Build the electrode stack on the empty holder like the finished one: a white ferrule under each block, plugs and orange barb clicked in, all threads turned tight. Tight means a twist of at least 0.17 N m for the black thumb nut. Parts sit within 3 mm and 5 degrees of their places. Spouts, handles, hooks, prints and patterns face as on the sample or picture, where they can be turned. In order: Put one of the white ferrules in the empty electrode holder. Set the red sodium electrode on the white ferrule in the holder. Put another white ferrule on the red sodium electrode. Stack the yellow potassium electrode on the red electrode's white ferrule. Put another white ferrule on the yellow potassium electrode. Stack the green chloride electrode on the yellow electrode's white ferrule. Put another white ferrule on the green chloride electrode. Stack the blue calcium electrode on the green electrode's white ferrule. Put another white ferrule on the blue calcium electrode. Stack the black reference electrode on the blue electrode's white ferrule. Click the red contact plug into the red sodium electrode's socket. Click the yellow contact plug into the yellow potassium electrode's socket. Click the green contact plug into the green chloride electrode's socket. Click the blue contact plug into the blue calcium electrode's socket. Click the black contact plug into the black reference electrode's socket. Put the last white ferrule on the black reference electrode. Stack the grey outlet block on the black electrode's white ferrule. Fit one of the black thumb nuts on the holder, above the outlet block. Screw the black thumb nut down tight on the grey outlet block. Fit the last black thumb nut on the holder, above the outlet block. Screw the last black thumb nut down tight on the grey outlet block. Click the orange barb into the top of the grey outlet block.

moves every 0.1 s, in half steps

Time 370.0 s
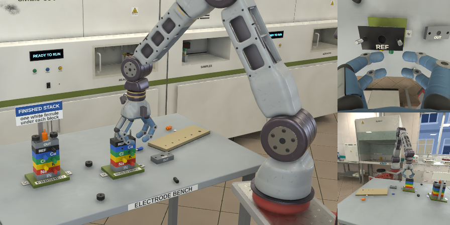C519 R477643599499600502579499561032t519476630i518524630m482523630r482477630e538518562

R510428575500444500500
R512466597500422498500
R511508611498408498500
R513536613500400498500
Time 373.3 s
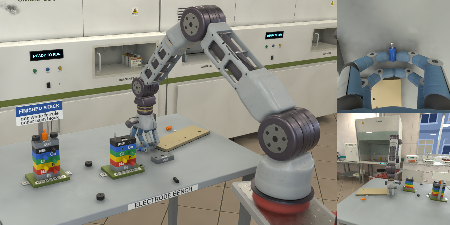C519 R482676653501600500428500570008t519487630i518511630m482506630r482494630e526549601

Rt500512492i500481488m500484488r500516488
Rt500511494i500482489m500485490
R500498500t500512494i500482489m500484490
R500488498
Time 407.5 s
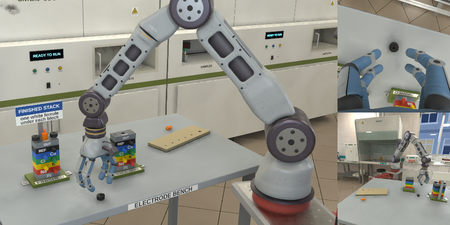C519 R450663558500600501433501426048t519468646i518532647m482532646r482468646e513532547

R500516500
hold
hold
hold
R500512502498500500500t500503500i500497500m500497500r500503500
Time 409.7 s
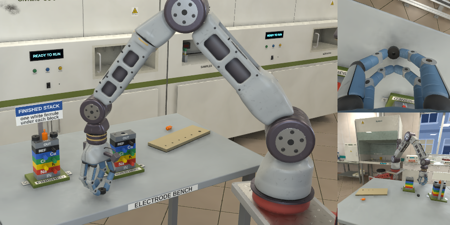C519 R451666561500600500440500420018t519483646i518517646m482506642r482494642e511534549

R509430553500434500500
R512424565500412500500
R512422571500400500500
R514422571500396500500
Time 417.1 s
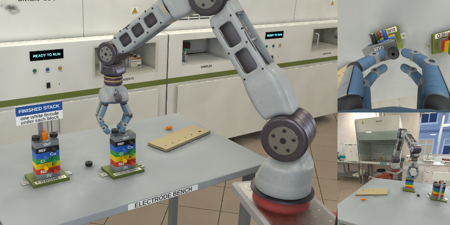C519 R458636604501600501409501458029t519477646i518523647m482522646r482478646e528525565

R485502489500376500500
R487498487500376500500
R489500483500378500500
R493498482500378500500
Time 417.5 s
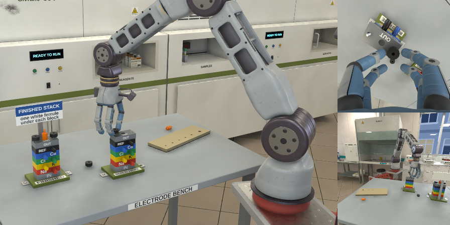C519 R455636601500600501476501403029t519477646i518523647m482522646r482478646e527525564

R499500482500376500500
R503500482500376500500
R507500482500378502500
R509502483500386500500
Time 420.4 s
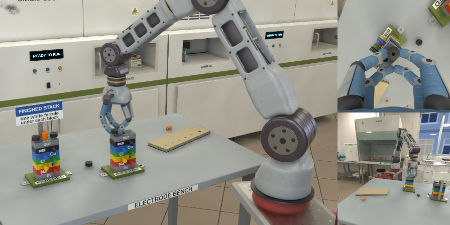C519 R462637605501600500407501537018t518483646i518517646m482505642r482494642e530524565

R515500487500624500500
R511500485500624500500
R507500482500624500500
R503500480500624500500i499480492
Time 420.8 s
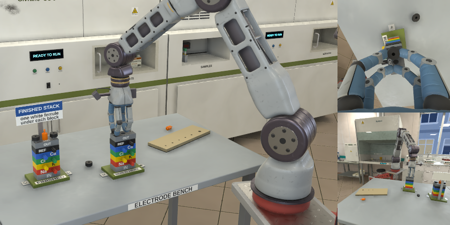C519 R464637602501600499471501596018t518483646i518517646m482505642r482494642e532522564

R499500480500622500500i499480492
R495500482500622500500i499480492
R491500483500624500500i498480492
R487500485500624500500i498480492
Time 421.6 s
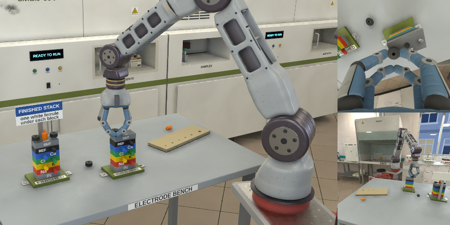C519 R460637596500600499600500508018t518483646i518517646m482505642r482494642e530522561

R488500501500574500500i498480492
R496500500500528500500i498480492
Ri498480492
R500500500i498480492
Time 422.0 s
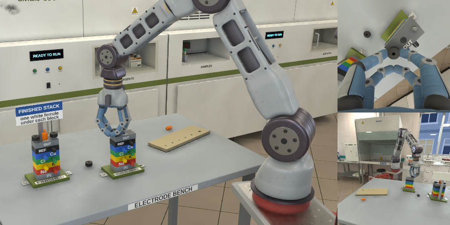C519 R459637596500600500597500475018t518483646i518517646m482505642r482494642e529523561

R500500500500500500500t501510496i498485495m500494498r500506498
Rt500503498i499495498m500498499r500502499
R500500500500502500500t500499500i500501500m500501500r500499500
hold
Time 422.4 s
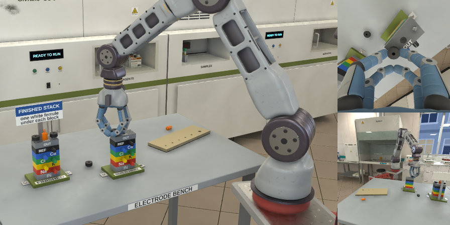C519 R459637596500600500597500475020t518482646i518518647m482506643r482493643e529523561

R502500500500494500500m500501500r500499500
R508500500500454500500t500499500i500501500m500501500
R514500499500412500500t500497500i500503500m500503500r500497500
R518500501500390500500t500496500i500504500m500504500r500496500
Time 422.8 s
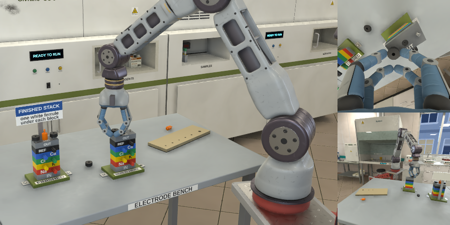C519 R460637596500600499600500506025t518480647i518520647m482508643r482491643e530522561

R518500505500384500500
R515500509500384500500t500499500i500501500m500509502r500493502
R513500513500384500500m500510503r500492503
R511500515500386500500m500509503r500492503
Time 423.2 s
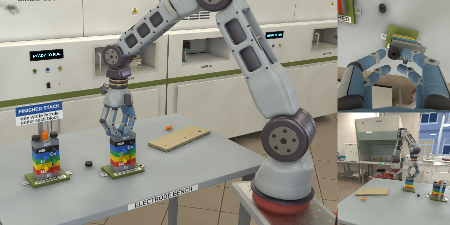C519 R463637597500600499562500578030t518477647i518523647m482516645r482484644e532521562

R507500516500386500500m500506502r500494502
R503500516500384500500
R499500518500384500500
R497500518500386500500
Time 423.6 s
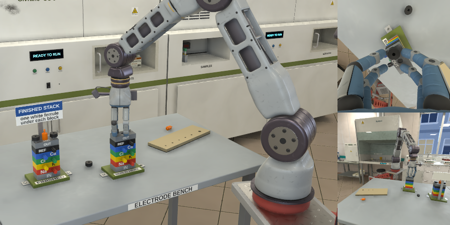C519 R464637601501600500484501599030t518477647i518523647m482522646r482479646e532522563

R493500518500386500500m500501500
R489500515500384500500r500499500
R487500511500384500500
R485500509500386500500
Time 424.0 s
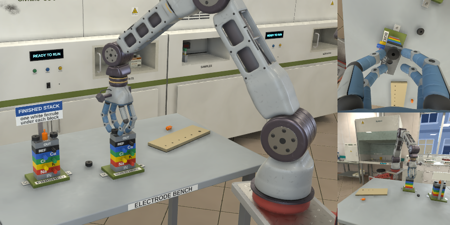C519 R462637604501600500416501555030t518477647i518523647m482522646r482478646e530523565

R484500507500386500500
R482500501500384500500
R482500497500384500500
R482500495500384500500
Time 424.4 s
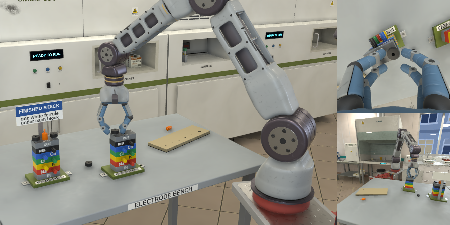C519 R459637605501600501403501475030t518477647i518523647m482523646r482478646e528525565

R484500493500386500500
R487500489500386500500
R489500485500386500500
R491500483500384502500
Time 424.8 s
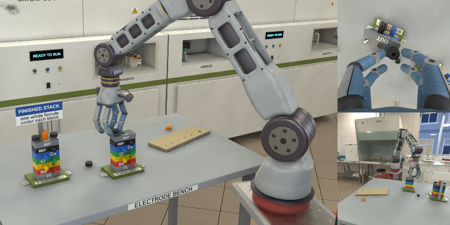C519 R456637603500600501453501412030t518477647i518523647m482523646r482478646e526526565

R495498482500384502500
R499500482500386500500
R503500482500386500500
R507502482500384500500
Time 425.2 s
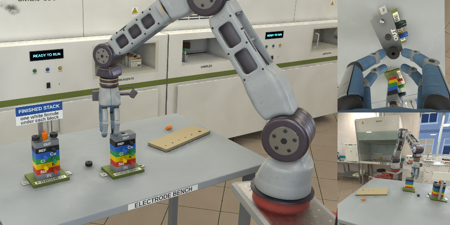C519 R455637599499600500534500406030t518477647i518523647m482523646r482478646e527525563

R511500485500392500500
R506500492500432500500
R502500498500474500500
hold
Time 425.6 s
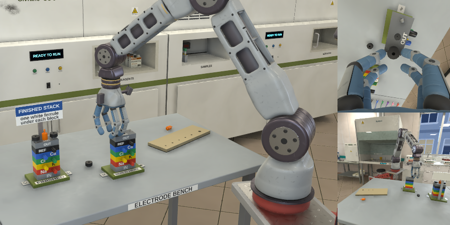C519 R457637597499600500576500435030t518477647i518523647m482523646r482478646e528524562

R500500500
Rt500502500i500498500m500499500r500501500
Rt500505500i500495500m500495500r500504500
Ri500495500
Rt500505500i500495500m500495500r500504500
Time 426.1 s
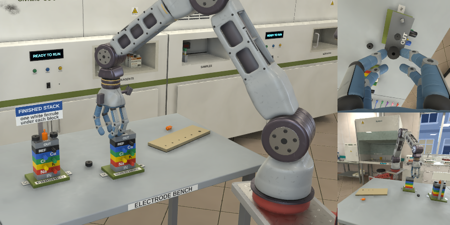C519 R457637597499600500576500435023t518481647i518520647m482519647r482480646e528524562

R500500500500502500500t501500500i500499500m500496500r500504500
R500500500500504500500t500505498i500492497m500494498r500506498
R498500502500514500500t500510496i500484494m500488495r500512495
R496500508500554500500t500515494i500479491m500483492r500516493
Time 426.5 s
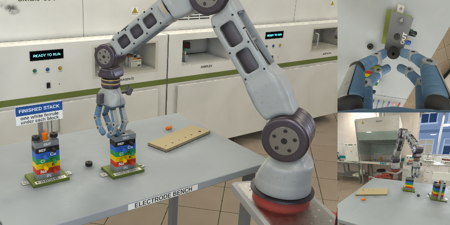C519 R457637597499600500573500432021t518482646i518518647m482512645r482488644e528524562

R493500514500596500500m500487494
R493500518500618500500t500515494i500479491m500492497r500508497
R497500518500622500500
R501500518500624500500i500479492
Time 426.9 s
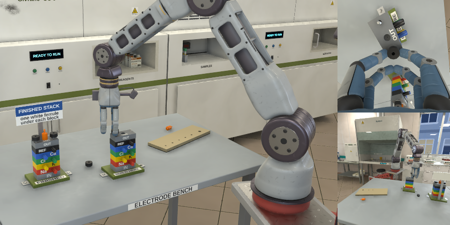C519 R455637600499600501505501400019t518482646i518517646m482505642r482494642e527525564

R507498518500624500500
R511500517500624500500
R513500515498624500500
R517500511498624500500
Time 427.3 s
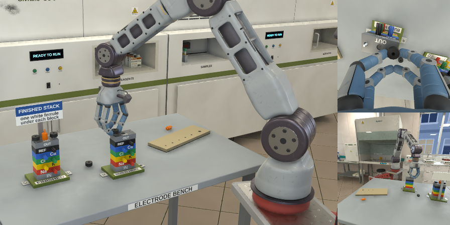C519 R457637604500600501425500434019t518482646i518517647m482505642r482494642e527525565

R520500507500624498500
R520500501500622498500
R520500497498622500500
R518500493500624500500
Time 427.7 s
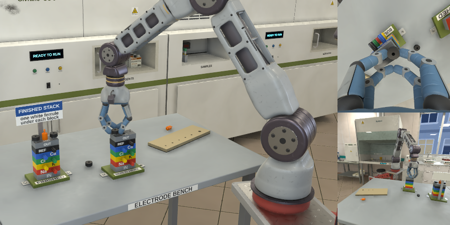C519 R461637605501600501401500516019t518482646i518517647m482505642r482494642e529524566

R517500489500624500500
R515500485500624500500
R511500485498624500500
R507500480498622500500
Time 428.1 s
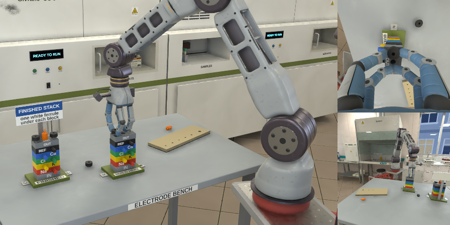C519 R464637603501600500451501587019t518482646i518517647m482505642r482494642e531523564

R503500480500622500500
R497500480500624500500
R493500480500624500500
R489500481500624500500
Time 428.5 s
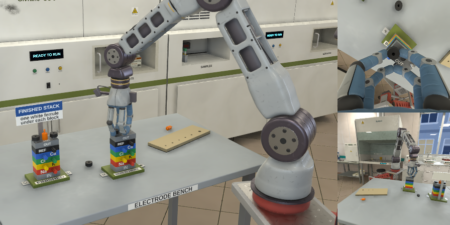C519 R464637599501600499537501593019t518483646i518518647m482505642r482494642e532522562

R487500483500622500500
R483500487500622500500
R481500491500624500500
R480500497500624500500
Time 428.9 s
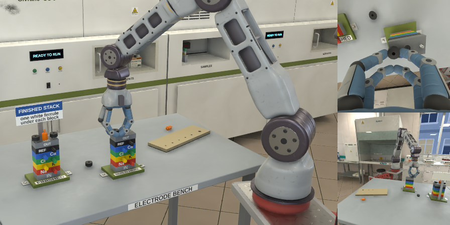C519 R462637596500600499591500540019t518483646i518518647m482505642r482494642e531522561

R480500499500616500500
R488500501500574500500
hold
Rt501512495i499482492m500496498r500504498
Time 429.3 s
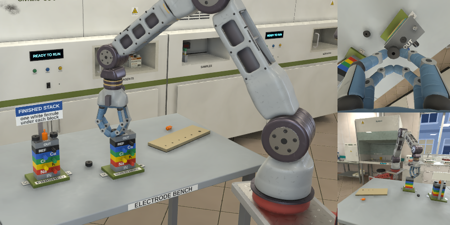C519 R459637596500600499597500475019t518483646i518517647m482505642r482494642e529523561

Rt501514495i499480492m500494497r500506497
Rt501511496i499484494r500506498
R500500500500502500500t500504498i500494498m500498499r500502499
Rt499500500i500501500m500501500r500499500
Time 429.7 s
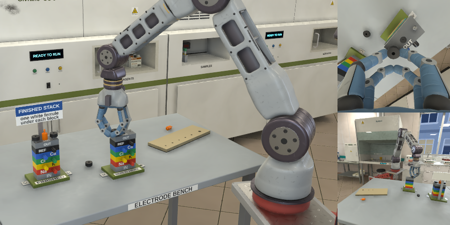C519 R459637596500600499597500475020t518482646i518518647m482506642r482493642e529523561

Rt499500500
R502500500500492500500t500499500i500501500m500501500r500499500
R508500500500454500500m500501500r500499500
R514500501500412500500t500497500i500502500m500503500r500497500
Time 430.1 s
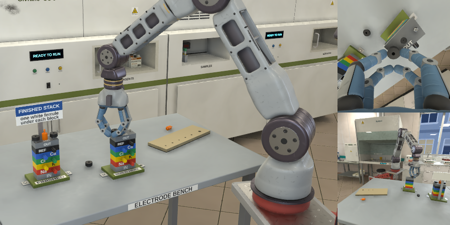C519 R459637596500600499599500487024t518480647i518520647m482507643r482492643e530523561

R516500503500390502500t500496500i500504500m500504500r500496500
R516500505500386502500t500497500i500503500m500508502r500493502
R515500509502384500500t501500500m500510503r500491503
R515500511502384500500m500509503r500492503
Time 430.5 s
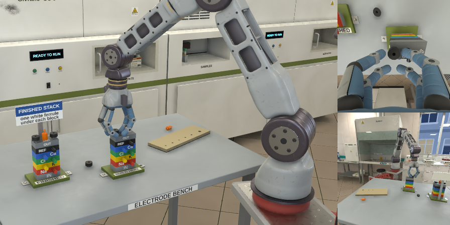C519 R463637597500600499577501563030t518477647i518523647m482515644r482485644e531522562

R511500515500386500500m500507502r500494502
R507500516500386500500r500496501
R503500516500384500500m500503501
R501498518500384500500
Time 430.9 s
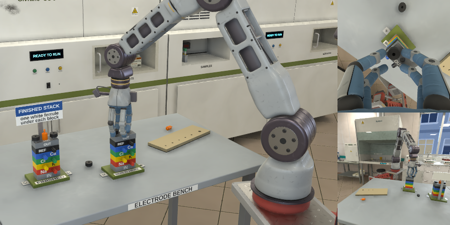C519 R464637600500600499505501600029t519478647i518523647m482521646r482479646e532522563

R497500518500386500500
R493500516500386500500
R489500513500384500500
R487500513500384500500
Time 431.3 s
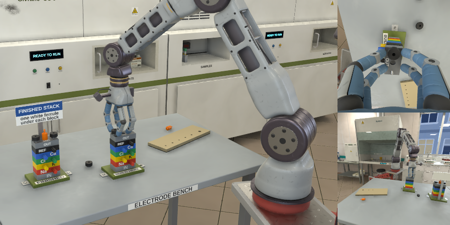C519 R463637603501600500430501571029t519478647i518523647m482522647r482478646e531523565

R485502509500386500500r500499501
R482500507502386500500
R482500501502384500500
R482500497500384500500
